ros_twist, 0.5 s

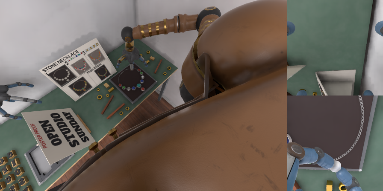R 594 -317 99, 1 0 -100, 82 -57 1, 14, tips 0 -16 162, 121 0 175, 0 17 162, -116 0 177. L 737 418 168, 2 -20 -98, 68 72 -13, 190, tips 0 105 179, 105 0 179, 0 -105 179, -105 0 179. Base. Camera 84 -36 811, 31 -25 -92, -61 -79 0

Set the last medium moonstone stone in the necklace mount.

right_twist: {linear: {x: -0.151, y: 0.166, z: -0.053}, angular: {x: 0.00, y: 0.01, z: -0.50}}
right_gripper: {position: 0.000}
right_thumb: {thumb_x: 0.000, thumb_y: 0.000, thumb_z: 0.000}
right_index: {index_x: -0.009, index_y: 0.000, index_z: 0.005}
right_middle: {middle_x: 0.000, middle_y: 0.000, middle_z: 0.000}
right_ring: {ring_x: 0.002, ring_y: 0.000, ring_z: 0.001}
left_twist: {linear: {x: 0.000, y: 0.001, z: 0.000}, angular: {x: 0.00, y: 0.00, z: 0.00}}
left_gripper: {position: 0.190}
left_thumb: {thumb_x: 0.000, thumb_y: 0.000, thumb_z: 0.000}
left_index: {index_x: 0.000, index_y: 0.000, index_z: 0.000}
left_middle: {middle_x: 0.000, middle_y: 0.000, middle_z: 0.000}
left_ring: {ring_x: 0.000, ring_y: 0.000, ring_z: 0.000}
cmd_vel: {linear: {x: 0.000, y: 0.000}, angular: {z: 0.000}}
